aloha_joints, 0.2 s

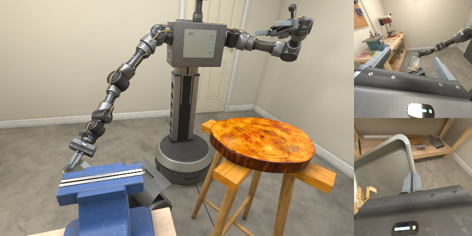R joints 25 46 -44 35 12 -5 -131, 589 -738 669, 77 -46 -45, -29 -87 41, 3. L joints 72 54 -39 108 -42 36 -112, 515 169 1259, 9 -99 -7, -94 -6 -34, 110. Torso joints 701. Camera 1298 -463 1264, -85 25 -47, 25 97 5
[1.260, 0.941, -0.673, 1.892, -0.740, 0.620, -1.950, 1.00, 0.442, 0.797, -0.767, 0.619, 0.206, -0.082, -2.288, 0.02, 0.701]

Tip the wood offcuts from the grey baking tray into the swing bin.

[1.255, 0.944, -0.672, 1.896, -0.737, 0.620, -1.951, 1.00, 0.332, 0.769, -0.710, 0.742, 0.398, -0.088, -2.458, 0.00, 0.702]
